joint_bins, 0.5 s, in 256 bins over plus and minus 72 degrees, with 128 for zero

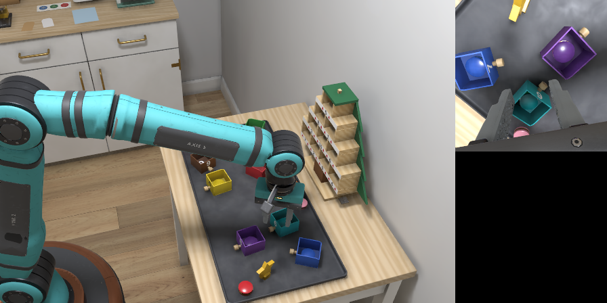R joints 9 11 98 0 72 -77, 743 -110 101, 0 0 -100, -92 38 0, 44. Camera 487 -849 1050, 13 72 -68, 98 -18 -1

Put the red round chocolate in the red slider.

145 120 138 128 126 95 103
